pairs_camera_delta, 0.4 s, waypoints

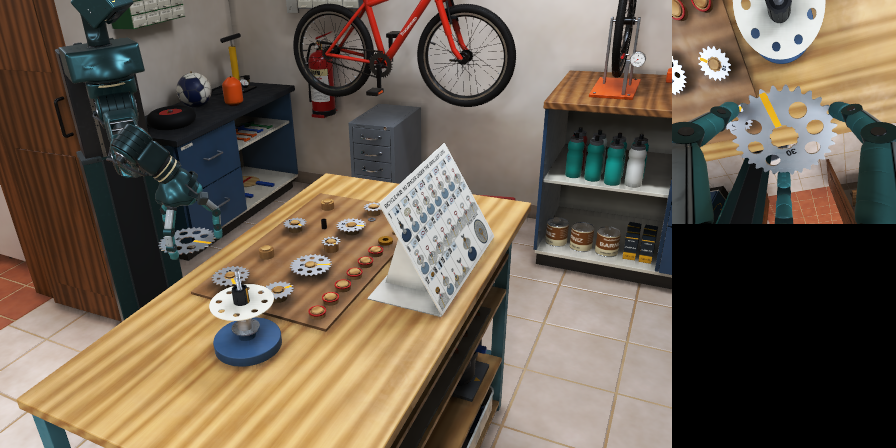R -330 31 1389, 7 89 44, -95 19 -23, 117, tips 0 -66 153, 58 33 153, -59 34 153. Base. Camera 849, -7 -89 -45

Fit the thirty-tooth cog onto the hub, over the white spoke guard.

position x=+2 y=+5 z=-2 rotation rx=+0.3 ry=-0.1 rz=+0.2 grip=-15 thumb thumb_x=+0 thumb_y=+2 thumb_z=+0 index index_x=-4 index_y=-1 index_z=+0 middle middle_x=+4 middle_y=-2 middle_z=+0 | base forward=+10 left=+0 turn_left=+0.0
